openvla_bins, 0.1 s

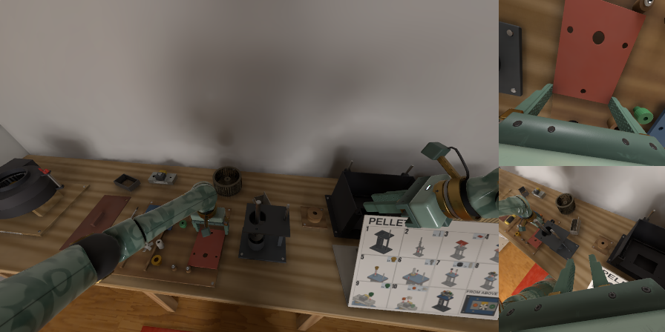R 283 83 428, -40 22 89, 79 -42 46, 27. L -144 245 734, 0 74 67, -99 -8 8, 104. Base. Camera 698, 0 -74 -67

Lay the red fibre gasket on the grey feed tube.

128 128 128 128 128 128 63 127 116 117 128 130 131 231 128 128 128
